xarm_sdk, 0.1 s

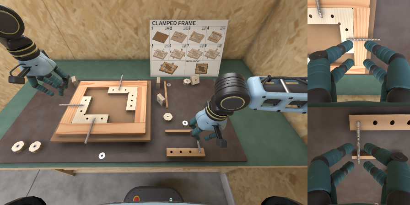R 326 -174 93, 0 0 -100, -1 100 0, 16, tips 19 -16 131, 19 16 131, -19 16 131, -19 -16 131. L 448 345 198, 0 0 -100, 0 100 0, 17, tips 19 17 131, 19 -17 131, -19 -17 131, -19 16 131. Base. Head 0 52. Camera 128 0 528, 61 0 -79, 0 -100 0
right.set_servo_cartesian([326.4, -174.4, 92.9, 179.9, 0.2, -179.5])
right.set_gripper_position(121)
right.move_thumb(18.9, -16.2, 130.9)
right.move_index(18.6, 16.0, 131.2)
right.move_middle(-18.6, 16.4, 130.8)
right.move_ring(-18.6, -16.3, 131.0)
left.set_servo_cartesian([447.5, 345.1, 197.7, -180.0, 0.0, 180.0])
left.set_gripper_position(132)
left.move_thumb(18.6, 16.8, 131.2)
left.move_index(18.6, -16.8, 131.3)
left.move_middle(-18.6, -16.7, 131.4)
left.move_ring(-18.6, 16.4, 130.8)
base.move(0.0, 0.0, 0.0)
head.move(0.0, 52.0)

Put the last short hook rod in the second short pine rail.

right.set_servo_cartesian([326.4, -174.9, 88.5, 179.9, 0.2, -179.5])
right.set_gripper_position(125)
right.move_thumb(18.8, -16.4, 131.0)
right.move_index(18.6, 16.3, 131.3)
right.move_middle(-18.6, 16.5, 131.1)
right.move_ring(-18.6, -16.7, 131.1)
left.set_servo_cartesian([447.6, 345.3, 197.6, -180.0, 0.0, 180.0])
left.move_index(18.6, -16.9, 131.2)
left.move_middle(-18.6, -17.2, 131.5)
left.move_ring(-18.6, 16.2, 130.8)
base.move(-0.1, 0.0, 0.0)
